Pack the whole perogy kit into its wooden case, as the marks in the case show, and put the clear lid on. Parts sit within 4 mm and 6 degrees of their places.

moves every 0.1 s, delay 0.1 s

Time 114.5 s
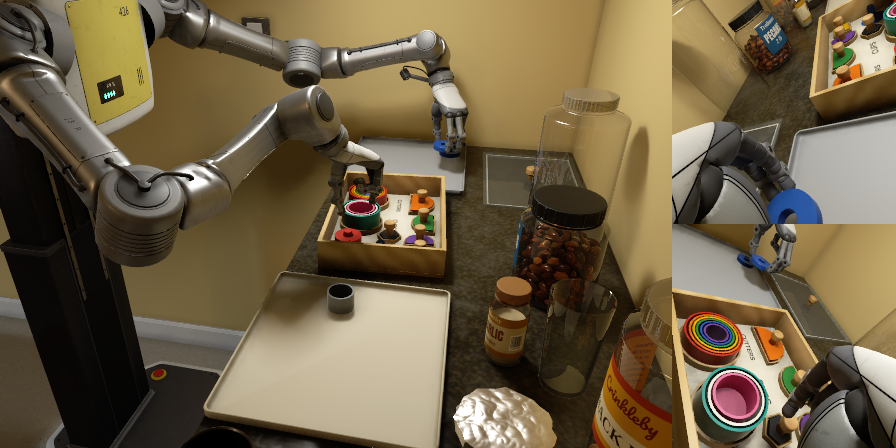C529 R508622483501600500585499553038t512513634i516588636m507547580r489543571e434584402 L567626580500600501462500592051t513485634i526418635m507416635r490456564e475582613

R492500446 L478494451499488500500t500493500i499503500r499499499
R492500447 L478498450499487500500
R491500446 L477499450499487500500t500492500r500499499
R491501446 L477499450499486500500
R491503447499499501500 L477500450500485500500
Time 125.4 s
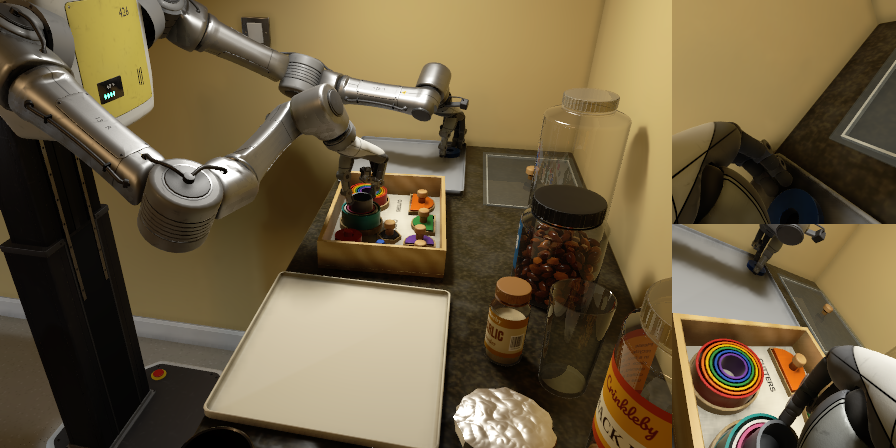C529 R512627504500600500585500553026t514520634i516577635m507548570r489546562e442588417 L578640607500600500442500418061t512488634i525410635m507410635r489457571e475590604

R498502500 L498500499t500494500i500503500m500502500r500500498
R499500499t500499500i500501500 Lt500493500m500502500r500500497
Ri500501500 Lt500493500i500504500m500503500r500500497
Rt500498500i500502500 Lt500493499m500504499r500500497
Rt499497500i500504500 Lt500493499i500505499m500505499r500500497
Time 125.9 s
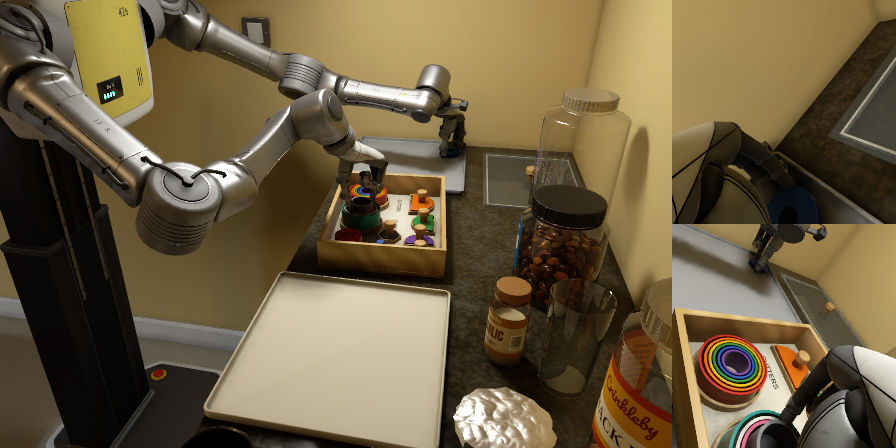C529 R512629504500600500585500553029t513518634i516579635m507548570r489546562e442589417 L578641607500600500442500418052t513483634i526414635m507414635r489456568e475590604

Ri500505500m500499505r500499504 Lt500493499r500500497
R499492497t500499500i500504500m500499507r500499506 L498493499t500493500r500499497
R499484494t500501500m500499508r500499506 L498483499t500493499
R498479481m500500505r500499505e499485484 L497472496500501500500
R497478464i500501500m500500503e493481471 L495465492500502500500t500492499i499503500r500499498
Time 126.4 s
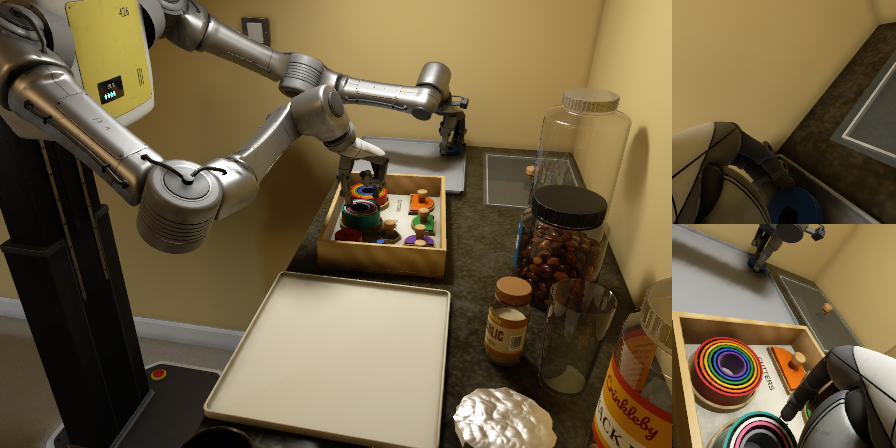C529 R512626503500600500585500552033t513516634i516584635m507547577r489544568e442587416 L578638607500600500442500419051t513483634i526416635m507415635r489456564e475589605

R497482453r500499502e487482466 L489467479500503500500
R498487450m500500501 L483474463500505500500
R498490450 L481484455500506500500e498506496
R498491450 L480492451500507501500e499507492
R499492450 L479497450500508501500
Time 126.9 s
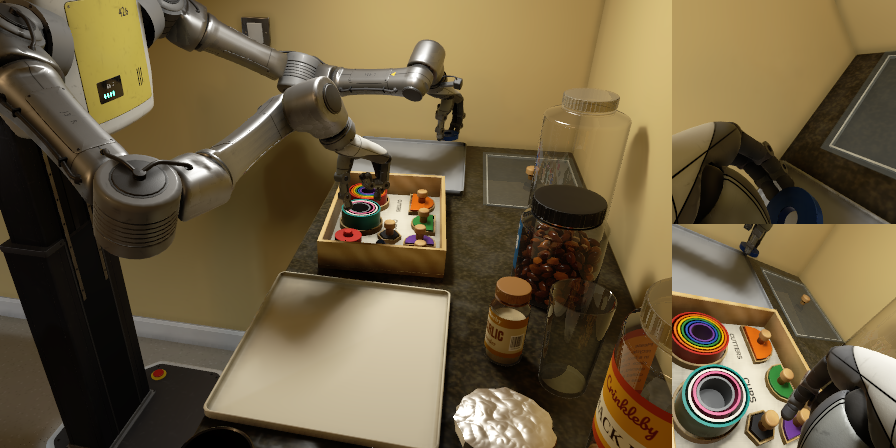C529 R511617480500600500585500553033t513516634i516585635m507547580r489543571e434578398 L572624594501600500436501423051t513483634i525415635m507415635r489455562e473589608

R498492450 L478499450499508501500
R498491449 L478499450499509501500
R498491450 L478499450500510500500
R498492450 L478500450500510500500e501507483
R498492451 L479500451500510501500e502505482
